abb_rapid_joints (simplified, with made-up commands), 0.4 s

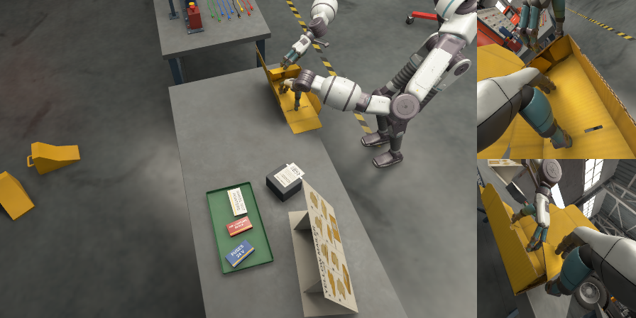R joints 66 55 -65 118 1 -36 44, 731 -129 895, 60 5 -80, 62 61 50, 74, tips 22 12 153, 29 107 155, 6 106 155. L joints 72 30 -52 85 74 -65 -46, 780 57 820, 13 1 -99, -18 98 -2, 119, tips 22 12 151, 30 -130 153, 6 -130 155. Torso joints 469. Base. Camera 1248 1320 2149, -7 -58 -81, -97 22 -8
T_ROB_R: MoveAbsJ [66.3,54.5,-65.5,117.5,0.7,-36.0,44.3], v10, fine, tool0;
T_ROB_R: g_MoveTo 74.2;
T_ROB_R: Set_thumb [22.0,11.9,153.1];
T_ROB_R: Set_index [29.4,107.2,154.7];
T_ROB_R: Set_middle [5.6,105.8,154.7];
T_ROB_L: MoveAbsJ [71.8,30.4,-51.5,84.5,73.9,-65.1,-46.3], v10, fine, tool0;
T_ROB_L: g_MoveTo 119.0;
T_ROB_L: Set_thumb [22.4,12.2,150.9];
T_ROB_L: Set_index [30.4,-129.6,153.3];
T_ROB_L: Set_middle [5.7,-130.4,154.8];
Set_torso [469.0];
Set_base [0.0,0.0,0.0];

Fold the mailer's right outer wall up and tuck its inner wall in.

T_ROB_R: MoveAbsJ [75.2,51.7,-70.1,115.0,23.3,-44.6,25.6], v100, fine, tool0;
T_ROB_R: Set_thumb [21.0,10.9,153.1];
T_ROB_R: Set_index [29.9,104.5,154.5];
T_ROB_R: Set_middle [5.7,105.9,154.8];
T_ROB_L: MoveAbsJ [71.6,29.9,-52.2,83.5,73.4,-65.2,-46.5], v30, fine, tool0;
T_ROB_L: g_MoveTo 106.8;
T_ROB_L: Set_thumb [25.8,8.2,152.0];
T_ROB_L: Set_index [30.4,-129.7,153.3];
T_ROB_L: Set_middle [6.8,-128.5,155.6];
